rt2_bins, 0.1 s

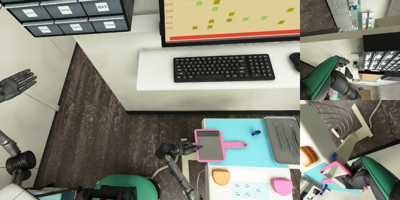R 396 -527 812, 25 -97 -1, 0 1 -100, 2, tips 15 38 125, 21 55 125, 3 56 125, -10 40 66, -22 39 59. L 561 200 1259, 0 -92 39, -89 18 43, 96, tips 15 12 123, 21 -106 124, 4 -106 125, -13 -107 122, -28 -104 102. Camera 271 -369 1708, 41 12 -90, 4 -99 -11

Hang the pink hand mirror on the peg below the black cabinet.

0 128 128 132 123 128 128 253 128 128 128 128 128 128 128 128 128 128 128 128 128 128 128 128 128 128 128 128 128 0 128 128 128 128 128 128 128 128 128 128 128 128 128 128 128
